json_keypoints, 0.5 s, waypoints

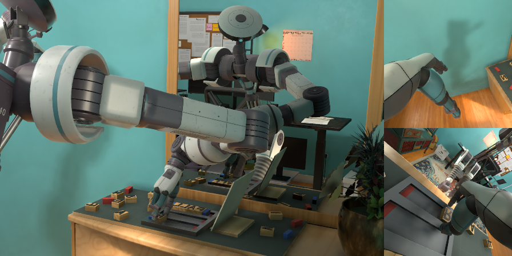R 565 -254 54, 0 21 -98, -98 21 5, 40, tips 21 16 153, 21 99 155, 9 54 93. L 703 304 485, 0 0 -100, -100 0 0, 119, tips 22 14 152, 30 -130 154, 6 -130 154. Camera -969 -748 649, 95 24 -17, 25 -97 3
{"right": {"points": [565.4, -278.5, 170.9, 594.0, -259.9, 52.1, 535.5, -247.4, 55.0], "thumb": [21.5, 16.2, 153.0], "index": [21.2, 99.1, 154.8], "middle": [8.8, 53.8, 92.7]}, "left": {"points": [702.9, 304.1, 604.9, 633.1, 304.0, 485.0, 772.1, 303.8, 484.8], "thumb": [21.6, 13.6, 151.9], "index": [29.9, -129.7, 153.6], "middle": [5.8, -130.2, 154.5]}}

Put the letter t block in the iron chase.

{"right": {"points": [616.4, -240.6, 213.5, 643.3, -227.4, 93.6, 584.0, -223.8, 95.4], "thumb": [21.4, 16.3, 153.0], "index": [21.2, 99.2, 154.7], "middle": [8.8, 54.0, 92.3]}, "left": {"points": [702.7, 304.2, 604.9, 633.0, 304.0, 485.0, 772.0, 303.8, 484.7]}}
